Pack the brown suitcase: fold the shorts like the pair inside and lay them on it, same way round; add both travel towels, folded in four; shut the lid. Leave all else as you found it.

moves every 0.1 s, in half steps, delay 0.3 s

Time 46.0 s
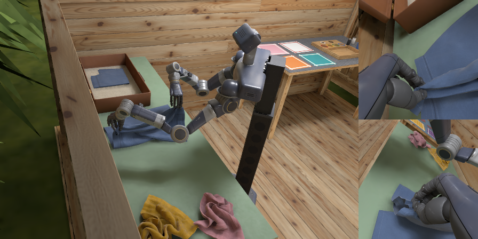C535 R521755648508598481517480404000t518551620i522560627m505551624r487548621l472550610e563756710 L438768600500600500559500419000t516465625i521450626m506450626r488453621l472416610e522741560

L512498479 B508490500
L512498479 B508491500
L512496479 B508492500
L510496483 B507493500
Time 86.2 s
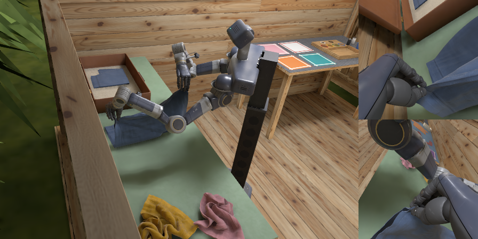C535 R529717635509597477521476405000t514541625i522550625m504550627r487547622l472549610e538729718 L437747594500600500554500416000t516460624i522448626m504453625r487453621l472451610e516730564

R495528526 L497504514500500502500
R495530530498500500500 L496506516
R495530530498500500500 L496506516
R493530531496500498500e518522524 L496506516
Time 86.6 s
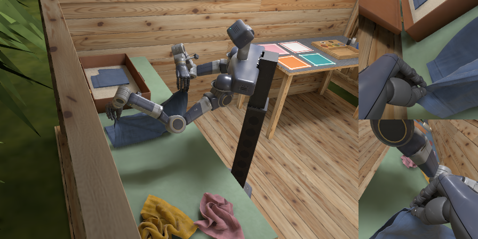C535 R528721638510597477521475405000t514541625i522550625m504550627r487547622l472549610e541733721 L436747595500600500554500416000t516460624i522448626m504453625r487453621l472451610e516730565

R493528531496498500500 L496508516498500500500
R491526533496498500500 L496510516496500498500
R491526533496498500500 L496512518
R491526533496498500500 L496514518498500500500
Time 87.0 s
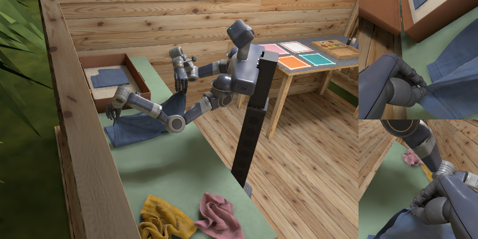C535 R526727643511596475520473406000t514541625i522550625m504550627r487547622l472549610e544738725 L435749598500600500554500416000t516460624i522448626m504453625r487453621l472451610e515730567

R491526533 L496516518496500500500
R491526533498498500500 L496514520496500500500
R491526533496498498500 L496514520e493496507
R491526535496498498500 L496514516496500500500
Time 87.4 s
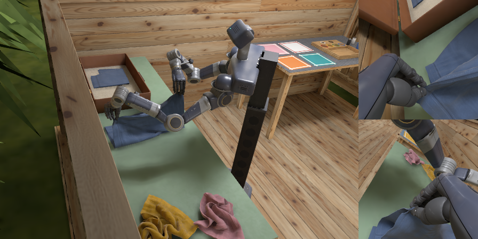C535 R524733650511595472522470407000t514541625i522550625m504550627r487547622l472549610e548743729 L433752602501600498554498416000t516460624i522448626m504453625r487453621l472451610e514731569

R493526533496498500500 L496512516
R493528531496498500500 L496514518498498500500t506455472
R491528531496496500500 L496516518496498500500
R491528533496496500500 L494516518
